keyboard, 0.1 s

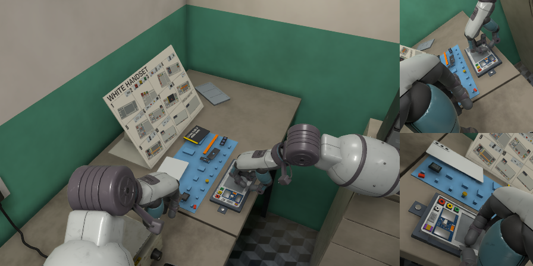R 148 769 626, 0 100 0, -84 0 55, 0, tips 24 44 134, 27 72 136, 9 54 92. L -84 632 424, 0 100 0, -45 0 -89, 30, tips 21 -33 153, 30 -83 155, 6 -83 154. Base. Camera 786, 0 66 75, 100 0 0

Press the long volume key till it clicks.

R> d3
